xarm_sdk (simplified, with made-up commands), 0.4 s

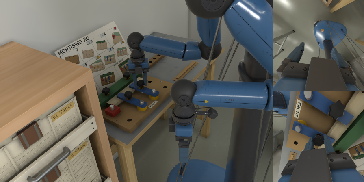R 345 -220 883, 0 0 -100, 99 13 0, 36. L 139 216 925, 0 0 -100, 0 -100 0, 94. Base. Camera 139 819 1596, 18 -79 -58, -98 -14 -11
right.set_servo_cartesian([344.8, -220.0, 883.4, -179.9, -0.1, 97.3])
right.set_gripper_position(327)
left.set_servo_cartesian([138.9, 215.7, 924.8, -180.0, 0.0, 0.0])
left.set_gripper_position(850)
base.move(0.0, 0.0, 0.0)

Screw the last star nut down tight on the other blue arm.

right.set_servo_cartesian([345.2, -219.1, 883.2, -180.0, -0.1, 43.3])
right.set_gripper_position(241)
left.set_servo_cartesian([139.3, 216.2, 924.7, -180.0, 0.0, 0.0])
base.move(0.0, 0.1, 0.0)
